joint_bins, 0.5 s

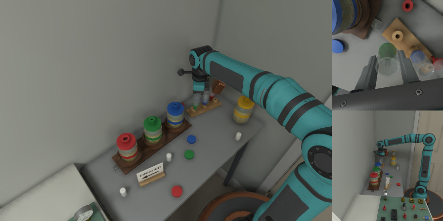R joints 25 -3 108 0 75 120, 568 -231 913, 0 0 -100, 58 -82 0, 34. Camera 194 389 1595, 46 -50 -73, -75 -67 -2

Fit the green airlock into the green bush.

103 115 110 127 158 148 0
